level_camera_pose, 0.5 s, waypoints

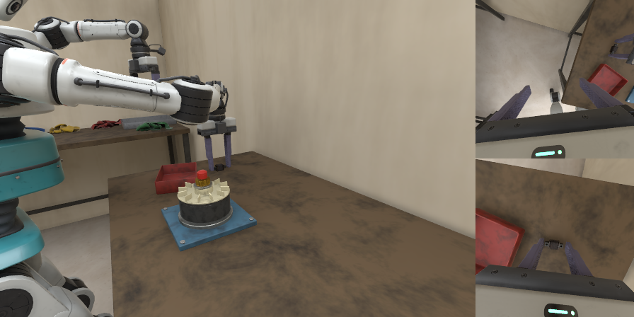R -78 273 830, 0 100 0, 89 0 47, 56. L -351 53 968, 0 100 0, 78 0 -63, 128. Base. Camera 292, -1 29 96, 100 5 0
R481568457500600500589500547056 L412513492500600500578500437128 B500500500

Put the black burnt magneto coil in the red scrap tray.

R481568458500600500588499547035
